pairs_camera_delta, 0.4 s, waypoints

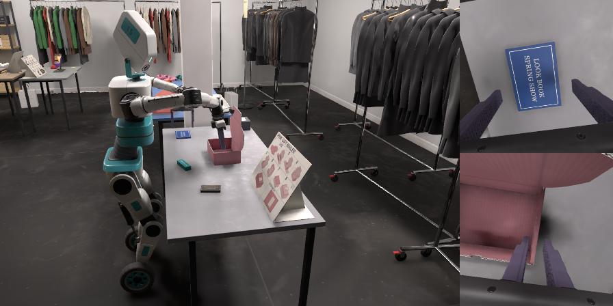R -41 -40 1989, 13 90 41, 22 37 -90, 26. L -337 -193 2473, -1 92 38, 98 -6 18, 128. Base. Camera 1628, 1 -92 -38

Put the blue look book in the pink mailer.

R: position x=+0 y=+0 z=+0 | L: position x=-3 y=+50 z=+26 rotation rx=+0.0 ry=-0.5 rz=-0.2 grip=+1 | base forward=+0 left=+0 turn_left=+0.0
